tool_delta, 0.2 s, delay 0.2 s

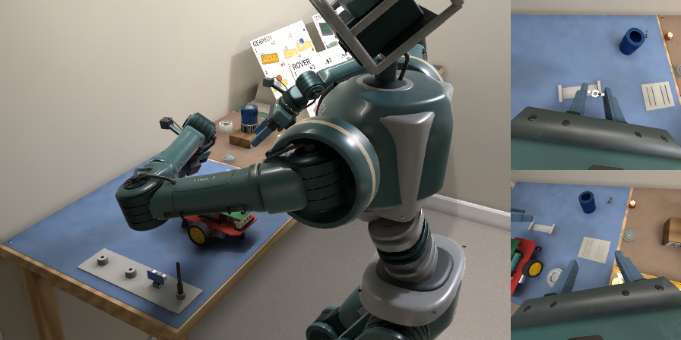R 2 607 1357, -67 74 8, 11 0 99, 68. L -208 642 1189, -38 81 44, 76 1 65, 29. Base. Camera 745, 0 47 88, 100 0 0

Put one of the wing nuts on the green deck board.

R500500500500500500500 L437498431491500511490 B500500500
